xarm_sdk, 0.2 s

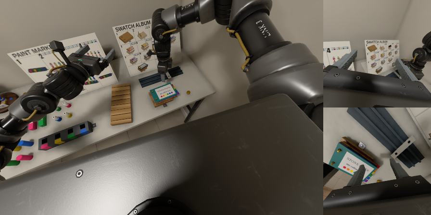R 553 -182 903, -5 -6 -100, 86 -51 -1, 71. L 580 105 1121, 85 -51 -13, -52 -86 0, 110. Base. Head -18 65. Camera 109 -19 1429, 41 -13 -90, -30 -95 0
right.set_servo_cartesian([552.9, -181.5, 903.1, -179.6, 4.5, 59.5])
right.set_gripper_position(552)
left.set_servo_cartesian([580.4, 105.1, 1121.3, -178.5, -82.7, -32.5])
left.set_gripper_position(850)
base.move(0.0, 0.0, 0.0)
head.move(-17.7, 64.7)

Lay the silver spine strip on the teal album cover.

right.set_servo_cartesian([588.8, -192.0, 903.5, -180.1, 4.3, 41.1])
right.set_gripper_position(298)
left.set_servo_cartesian([579.9, 105.3, 1121.8, -178.5, -82.8, -32.6])
